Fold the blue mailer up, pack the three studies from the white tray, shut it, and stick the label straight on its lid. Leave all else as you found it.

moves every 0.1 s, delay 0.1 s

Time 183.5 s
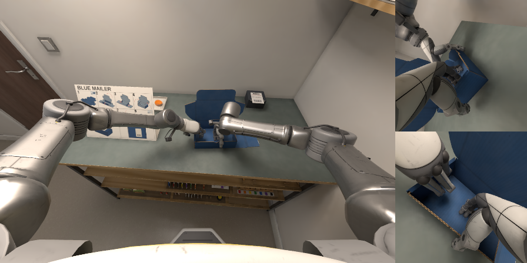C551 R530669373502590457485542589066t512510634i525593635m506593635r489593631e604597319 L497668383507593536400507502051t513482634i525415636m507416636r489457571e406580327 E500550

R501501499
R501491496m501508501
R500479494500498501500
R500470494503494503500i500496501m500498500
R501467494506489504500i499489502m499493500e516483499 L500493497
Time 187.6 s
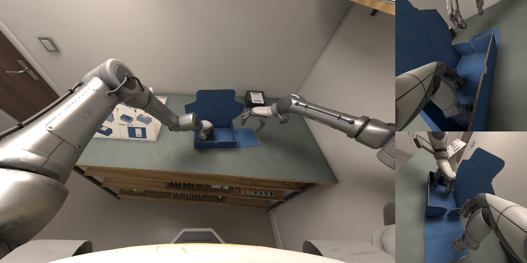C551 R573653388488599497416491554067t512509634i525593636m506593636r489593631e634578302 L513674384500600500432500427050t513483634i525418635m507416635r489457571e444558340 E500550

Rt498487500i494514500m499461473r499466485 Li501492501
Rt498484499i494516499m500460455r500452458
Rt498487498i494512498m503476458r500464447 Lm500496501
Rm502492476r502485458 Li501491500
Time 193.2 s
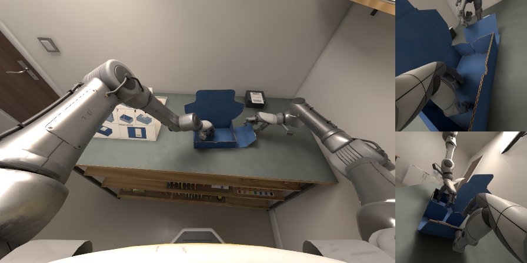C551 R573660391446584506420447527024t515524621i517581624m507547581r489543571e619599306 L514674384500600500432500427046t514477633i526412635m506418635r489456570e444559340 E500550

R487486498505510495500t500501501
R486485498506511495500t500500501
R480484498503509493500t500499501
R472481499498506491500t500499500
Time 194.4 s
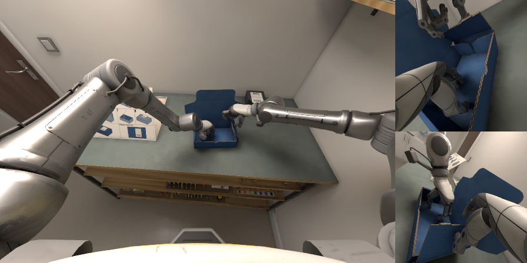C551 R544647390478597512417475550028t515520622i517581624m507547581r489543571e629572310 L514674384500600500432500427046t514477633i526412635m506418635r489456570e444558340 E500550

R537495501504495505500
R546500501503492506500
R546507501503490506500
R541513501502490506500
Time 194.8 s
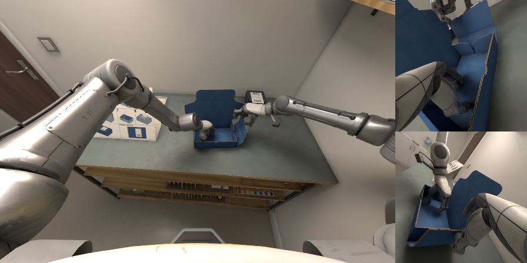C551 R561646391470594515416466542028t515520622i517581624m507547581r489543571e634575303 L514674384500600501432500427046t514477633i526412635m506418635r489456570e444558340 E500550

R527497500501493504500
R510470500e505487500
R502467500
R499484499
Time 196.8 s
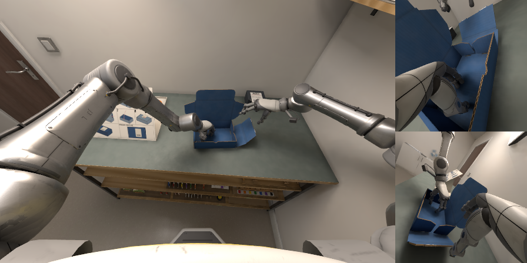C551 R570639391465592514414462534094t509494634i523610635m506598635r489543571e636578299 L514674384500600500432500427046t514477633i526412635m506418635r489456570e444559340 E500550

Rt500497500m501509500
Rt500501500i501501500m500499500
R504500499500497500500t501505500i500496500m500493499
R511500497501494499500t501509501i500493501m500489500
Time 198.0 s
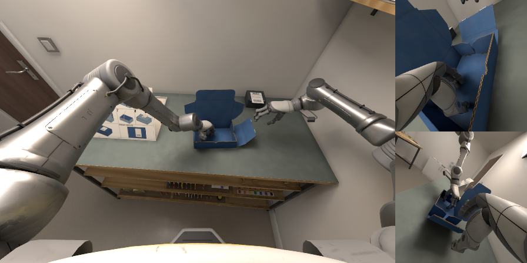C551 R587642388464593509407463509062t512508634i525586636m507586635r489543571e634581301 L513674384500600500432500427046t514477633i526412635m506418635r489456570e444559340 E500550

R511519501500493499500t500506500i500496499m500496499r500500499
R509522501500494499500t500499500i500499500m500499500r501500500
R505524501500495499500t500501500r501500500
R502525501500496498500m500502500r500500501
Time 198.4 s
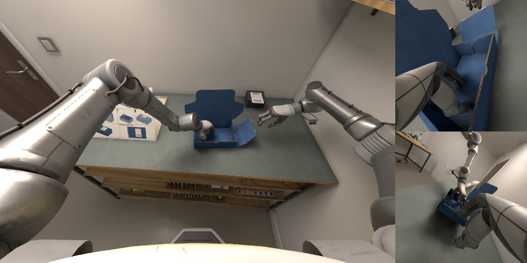C551 R592651388464593506407464499053t513514634i525584635m507583635r490543571e627584307 L513674384500600500432500427046t514477633i526412635m506418635r489456570e444558340 E500550

R498523500t500503500m500501500
R495521499500499499500
R493520499i500499500
R492519500
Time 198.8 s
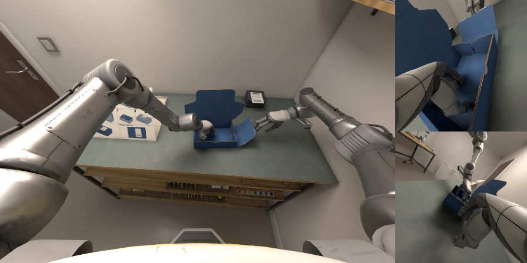C551 R592661388464593505407464496052t513517634i525585636m507585635r489543572e619589312 L514674384500600500432500427046t514477633i526412635m506418635r489456570e444558340 E500550

R486508500
R478493499e508498495
R472481498501500502500
R467477497500500508500
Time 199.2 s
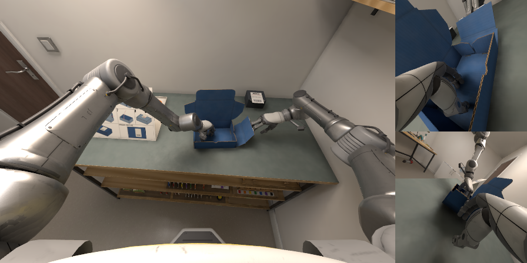C551 R585662388465593505407465496051t513517634i525584636m507585635r489543572e618591312 L514674384500600500432500427046t514477633i526412635m506418635r489456570e444558340 E500550

R465480498500500511500
R466485499500500512500
R466492499500500512500
R465498498499500513500e484513505
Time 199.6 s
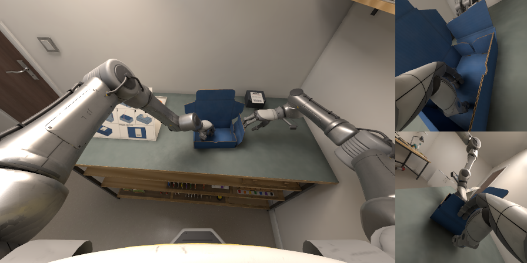C551 R570654388451587505413451496051t513517634i525584636m507584635r489543572e621592309 L514674384500600500432500427046t514477633i526412635m506418635r489456570e444558340 E500550

R462504498500500509500
R460510499500500504500i500501500
R466512499
R476510499
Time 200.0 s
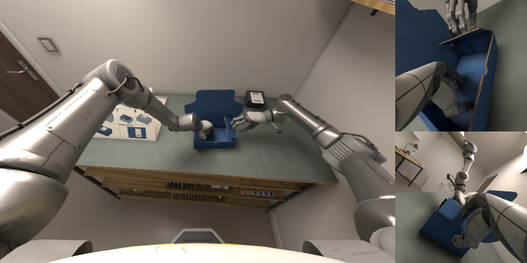C551 R554657387442581504419442497050t513517634i525582635m507584635r489543572e615598310 L513674384500600500432500427046t514477633i526412635m506418635r489456570e444559340 E500550

R487507499i501503500
R495504499
hold
hold
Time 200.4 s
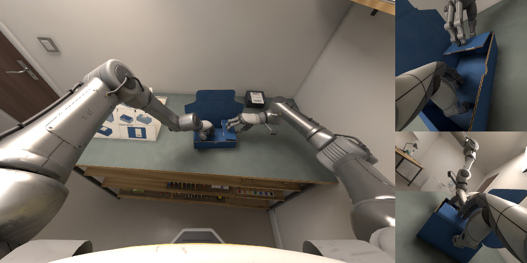C551 R550659387442581504419442497052t513517634i526585635m507584635r489543572e612601310 L514674384500600500432500427046t514477633i526412635m506418635r489456570e444559340 E500550

R497504500501500492500t500501500i500499500
R495509501503501484500t501504500i499496500m500496500e509487502
R495509500505502481500t501505500i499495500m500500501
R496508499506502481500i499500500
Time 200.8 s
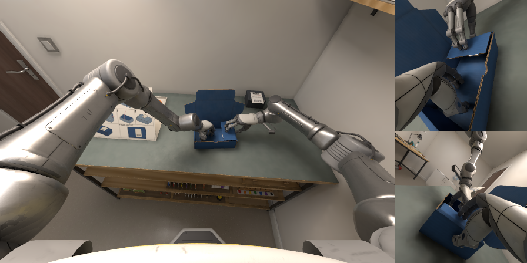C551 R549662387454589507411454496049t513519634i526584635m507584635r489543572e615598310 L514674384500600500432500427046t514477633i526412635m506418635r489456570e444559340 E500550

R497507499507502481500t501504500m500502500
R497507499507502481500t501504500i500502500
R497506499508502481500
R497507498508501481500t501503500
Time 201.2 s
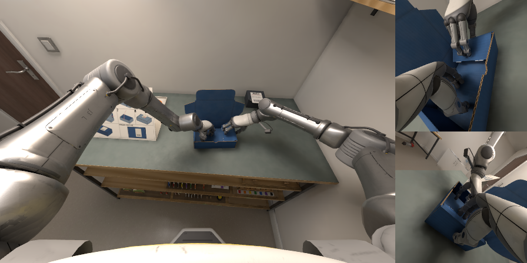C551 R549666387480596518402481495045t514524634i525585635m507585635r489543572e620591310 L514674384500600500432500427046t514477633i526412635m506418635r489456570e444559340 E500550

R498507498508501482500t500503500
R499507499508500484500e499485508
R500506499508499486500t500503500
R500505499507499488500t500503500
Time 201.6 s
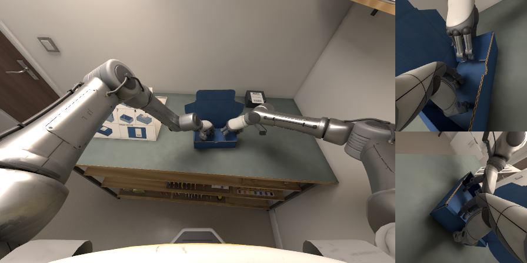C551 R550668387504595529400506495042t515527634i525586635m507585635r489543572e622583313 L514674384500600500432500427046t514477633i526412635m506418635r489456570e444559340 E500550

R501503499505500492500
R502502499502500495500t500502500
R503502500t500502500
R502501500t500502500i501500500
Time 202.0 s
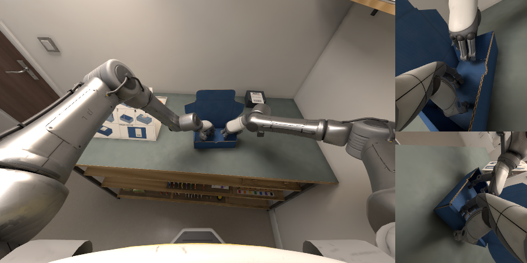C551 R551669387514593535402517495039t515530634i525586635m507585635r489543572e622583313 L514674384500600500432500427046t514477633i526412635m506418635r489456570e444559340 E500550

Rt500502500i501500500
R500500500t500502500i500499500
Rt500502500i500499500
R499499500
Rt500502500i500499500
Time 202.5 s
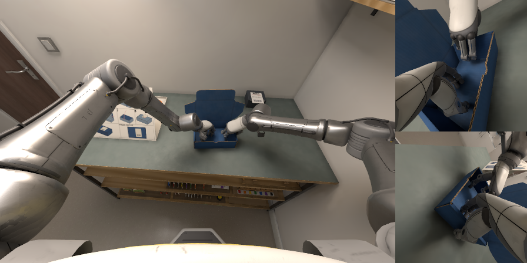C551 R552669387514593535402517495037t516533634i526587635m507585635r489543572e622582313 L514674384500600500432500427046t514477633i526412635m506418635r489456570e444558340 E500550

R500499500
Ri500499500
Rt500502500i500499500
Ri500499500
Rt500502500i500499500
Rt500502500i500499500
Ri500499500
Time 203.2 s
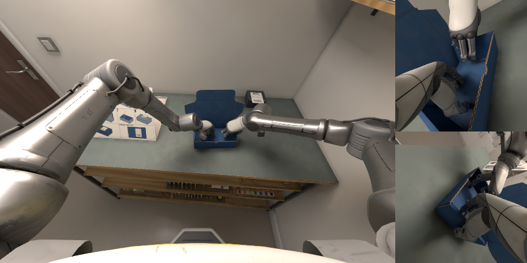C551 R552669387514593535402517495034t516536634i526588635m507585635r489543572e622582313 L514674384500600500432500427046t514477633i526412635m506418635r489456570e444558340 E500550

R499499500t500502500
hold
Rt500499500m500499500
Rt501512496i499492500m500493499r500500498
Rt503525490i499485499m499486497r500500497
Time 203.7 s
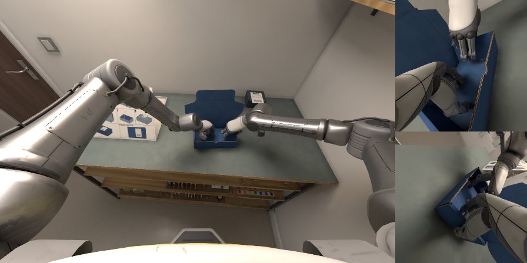C551 R552669387514593535402517495034t516537634i526589635m507585635r489543572e622582313 L514674384500600500432500427046t514477633i526412635m506418635r489456570e444558340 E500550

Rt504532485i498481497m499483495r500500497
Rt503529486i499486498m500488497r500500497
Rt503530485i499487497m500488496r500500497
Rt503530486m500488497r500500497
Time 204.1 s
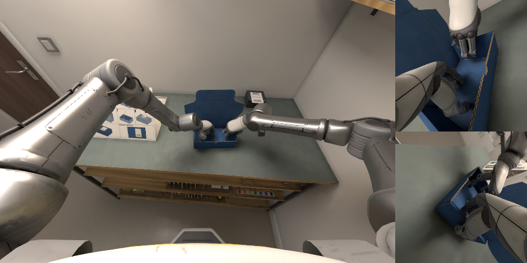C551 R552669387514593535402517495020t517542633i525580635m506577634r489543568e622582313 L513674384500600500432500427046t514478633i526413635m506418635r489456570e444558340 E500550

Rt502529486r500500497
Rt502529486i499490498r500501497
Rt502528486r500501497
Rt502529486i499491498m500490497r500501497
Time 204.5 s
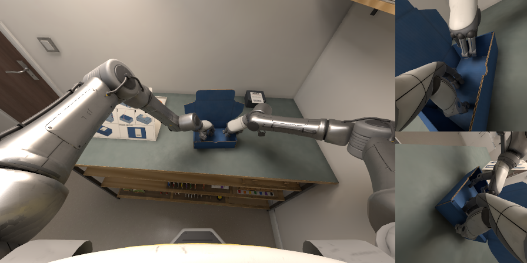C551 R552669387514593535402517495013t518545632i525576634m507573633r489544565e622582313 L513674384500600500432500427046t514478633i526413635m506418635r489456570e444558340 E500550

Rt502529486r500501497
Rt502529486
Rt501528486r500501499
Rt501526487m499492497r500501499
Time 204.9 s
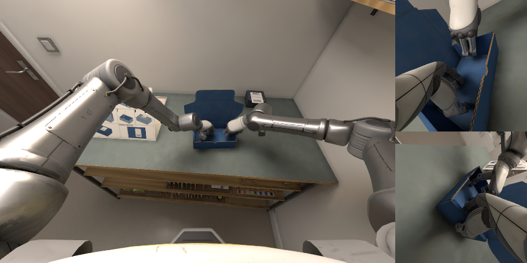C551 R553669387515593535402517495008t518548632i525573634m507571633r489545561e622582313 L513674384499600500432500427047t514479633i526414635m506419635r489456570e443558340 E500550

Rt500526487
Rt500525487
Rt500525487
R494499499t499525487i500495499
Rt499525487
Rt499527486i500492498m500491496
Rt499528486m500491497
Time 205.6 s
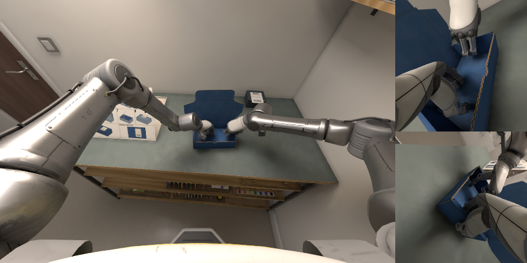C551 R553669387515593535402517495006t518549632i525571634m507570633r489546560e622582313 L513674384499600500432500427047t514480633i526414635m506419635r489456570e443558340 E500550

Rt499528486
Rt499528486i499494499
R494501499500500502500t498523489i499496499m499494498
R495504499500500503500t497521490i500497499m499495498
R495507499500500504500t496520491i500498500
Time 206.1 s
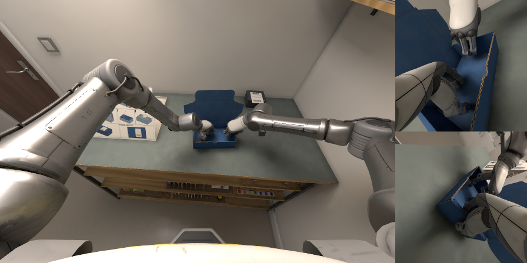C551 R553669387514593535401516495004t518549632i525570634m507569633r489546560e622582313 L513674384499600500432500427047t514480633i526414635m506419635r489456570e443558340 E500550

R496509499500500505500t496519492i500499500m500496499
R496511499499500505500t495518492m500497499
R496512499499500505500t495519491m500498500
R497514499499500505500t502520491i499497499m500497499
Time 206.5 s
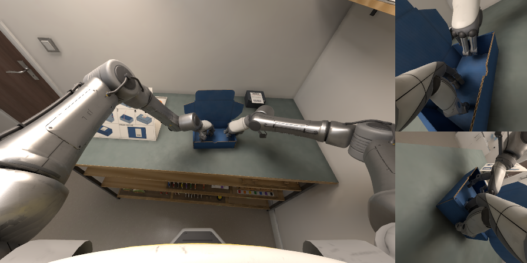C551 R553670388508593535401510496005t518548633i525570634m506568633r489546560e623583312 L513674385499600500432500427047t514479633i526414635m506418635r489456570e444559340 E500550

R498517499499500505500t502520491i499498499
R498518499499500504500t502520491r500500501
Rt502520491
Rt502520491
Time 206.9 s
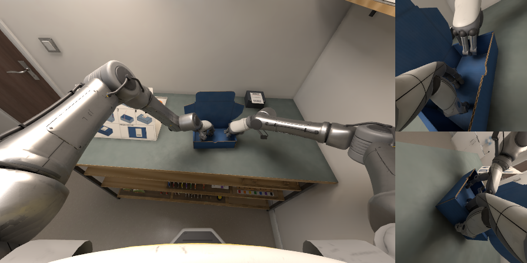C551 R553671389502593536400504495005t518546633i524568633m507567632r489547560e624585312 L513674385499600501432500427047t514478633i526413635m506417635r489456570e444559341 E500550

Rt502520491
Rt502520491
Rt503529486i500495499m500494498
R498518499t504531484m500493497
R498518499497500501500t504531484i500495498
Rt504531484
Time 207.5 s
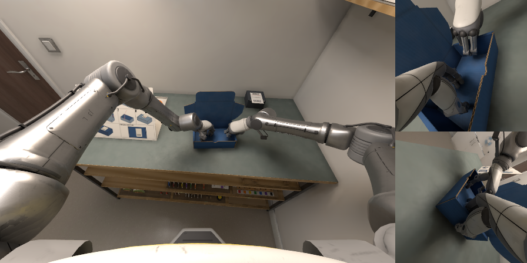C551 R553671389502593537400504495004t518546633i524567633m507566632r489547559e624585312 L513674386499600501432500427047t514478633i526413635m506418635r489456570e444559341 E500550

Rt504531484
Rt504532484i499496499
Rt504531484
R498516499t502517494i500498500m500497499
R498513499t500499500i501500500m500499500
R498512499m500501500
R499511499i500501500
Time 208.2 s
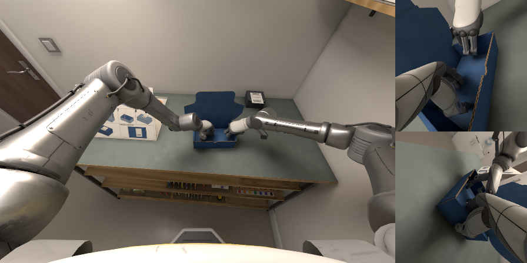C551 R553671389501593536400504495005t518545634i525567633m507566632r489547559e624585312 L513674386499600501432500427047t514479633i526413635m506418635r489456570e444559341 E500550

Rt500502499i500502500m500502500
Rt500502499i500503500m500502500r500501501 L498511496
R500503498t500498499i500506500m500505500r500500502
R500490498t498488499i500512502m500511502r500499505e503489502
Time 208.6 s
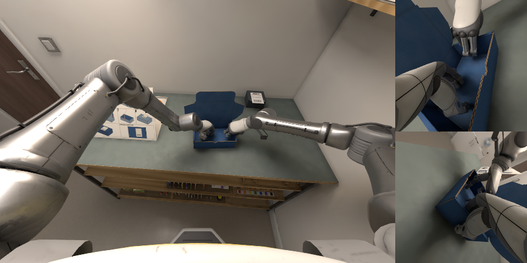C551 R552671389501593536400503495010t517541634i525568633m507567632r489547558e624585311 L514674385499600500432500427047t514479633i526414635m506418635r489456570e445559341 E500550

R500472499t496477499i500516502m500515502r500497510
R499454500499501500500t496478500i501517502m500516502r500496509
R502457500498504502500i501512501m500511502r500498507
R506470502496509506500t499495501r500500504
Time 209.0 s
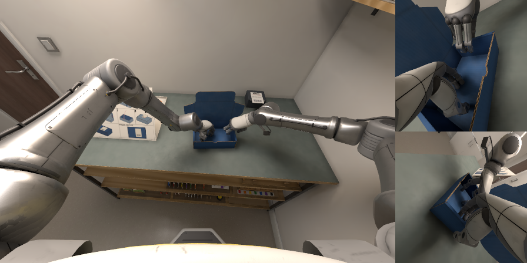C551 R553661387501594534400503496045t514522633i525585635m507583634r489544567e627578310 L514674384499600500432500427047t514480633i526415635m506419635r489456570e444558340 E500550

R509485503494513509500i500501500m500501501
R511494503493515510500i500499500m500498500r500500501
R512498503493515510500i500498500
R511498503494515509500i500497500m500497500
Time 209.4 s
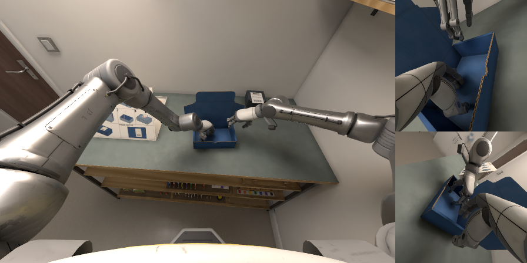C551 R556652388496596527401492513056t513517634i526591635m507588636r489544571e631574307 L514674384499600500432500427047t514479633i526414635m506419635r489456570e444558340 E500550

R510498503494515509500
R511499502494515509500i500497500
R511498503494515509500i500497500e505500494
R511498503494515509500i500497500e505499494
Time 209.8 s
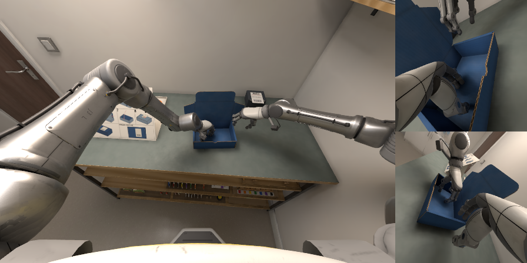C551 R561651389488597520409481536053t513517634i526588635m507585636r489543571e634575303 L513674384499600500432500427047t514479633i526414635m506419635r489456570e444558340 E500550

R511498503494515509500e504500495
R511499502494515509500e505501492
R511499502494515510500e504501494
R511499502494515510500
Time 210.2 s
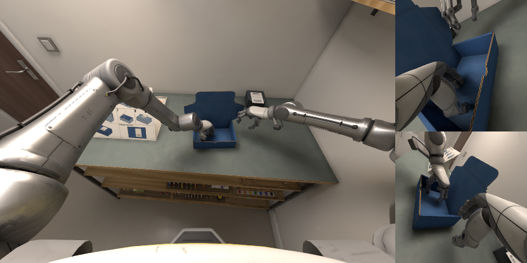C551 R566650390478597514423474558051t513517634i526585635m507585636r489543571e637574300 L513674384499600500432500427047t514479633i526414635m506419635r489456570e444558340 E500550

R511499502494515509500
R511499502494515509500
R511498502494515509500
R511498502494515509500
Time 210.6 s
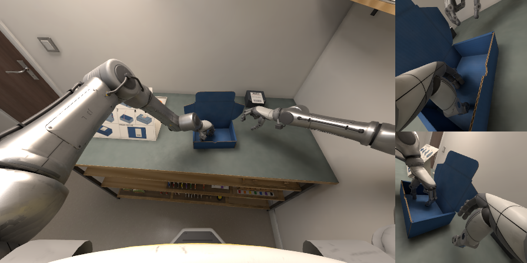C551 R571650391467594511442471576051t513517634i526585635m507585636r489543571e639573297 L513674384499600500432500427047t514479633i526414635m506419635r489456570e444558340 E500550

R510499502494515509500
R510499502494515509500
R509499507494515509500
R506500518495513508500
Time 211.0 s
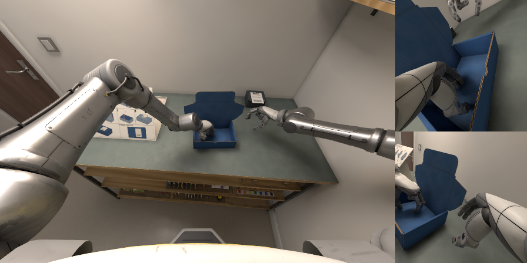C551 R575649392457590510464473589051t513517634i526585635m507585636r489543571e642575293 L513674384499600500432500427047t514479633i526414635m506419635r489456570e444558340 E500550

R498500527497509506500
R486499533499505503500
R476500526
R468500509
